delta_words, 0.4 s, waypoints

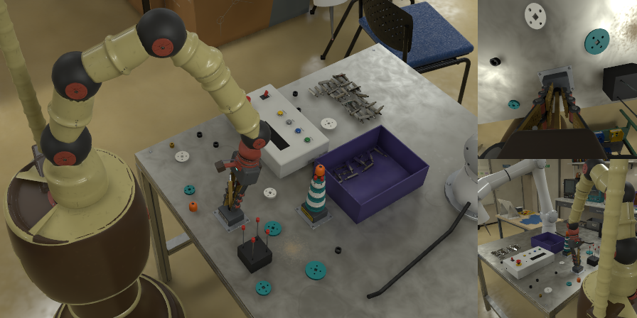R -26 1429 1104, -23 97 -9, 39 0 -92, 18. Base. Camera 1498, 0 74 67, 100 1 0

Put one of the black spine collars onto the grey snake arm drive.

R down 4 near 1 tipaway 0 open 13 B500500500
